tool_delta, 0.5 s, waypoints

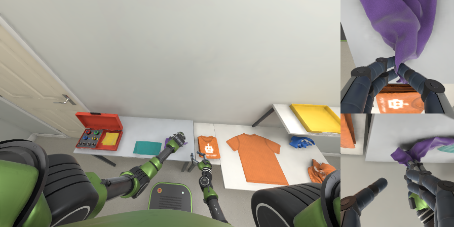R 196 901 265, -36 47 80, -91 0 -41, 31, tips 0 -25 146, 12 23 147, -12 24 146. L 94 950 373, 15 99 -1, 15 -2 99, 0, tips 0 7 147, 12 -7 148, -12 -4 148. Base. Camera 1036, 0 81 59, 100 0 0

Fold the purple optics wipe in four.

R500500500500500500501t500500500i500500500m500500500 L512490451498478504501t500481490i500516493m500516492 B500500500
